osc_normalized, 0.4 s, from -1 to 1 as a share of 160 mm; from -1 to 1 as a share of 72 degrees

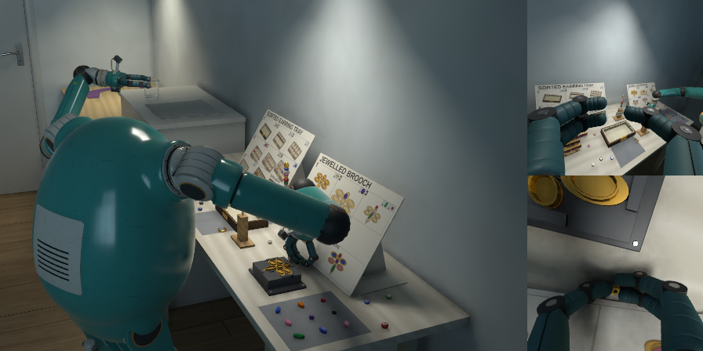R 405 -277 -1, 1 0 -100, 24 97 0, 4, tips 0 -12 129, 12 7 130, -12 11 130. L 470 410 436, 47 -88 -8, -88 -47 11, 21, tips 0 20 129, 12 -18 130, -12 -18 130. Base. Camera -928 -1116 846, 76 56 -34, 60 -80 2

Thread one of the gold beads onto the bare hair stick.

[-0.004, 0.006, 0.161, 0.002, -0.009, 0.014, 0.99, 0.000, 0.006, -0.004, 0.000, -0.006, -0.010, 0.000, -0.012, -0.005, 0.000, 0.000, 0.000, 0.000, 0.000, 0.000, 0.67, 0.000, 0.000, 0.000, 0.000, 0.000, 0.000, 0.000, 0.000, 0.000, 0.000, 0.000, 0.000]
